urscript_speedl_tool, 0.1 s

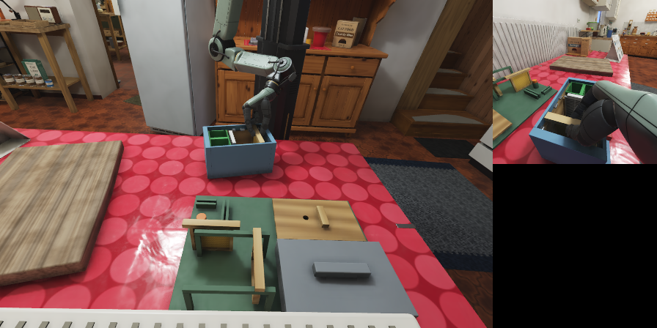R 63 403 733, 10 84 -54, -98 0 -19, 3, tips 20 41 148, 22 72 149, 8 54 76, -14 52 68. Base. Camera 539, 3 60 80, 100 -5 0

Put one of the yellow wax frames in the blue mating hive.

speedl(in_tool([0.000, 0.000, 0.000, 0.00, 0.00, 0.00]), a=5)
rq_move(251)
set_thumb([-0.015, -0.106, 0.025])
set_index([-0.015, 0.096, 0.026])
set_middle([0.000, 0.000, 0.000])
set_ring([0.000, 0.000, 0.000])
set_base([0.000, 0.000, 0.00])
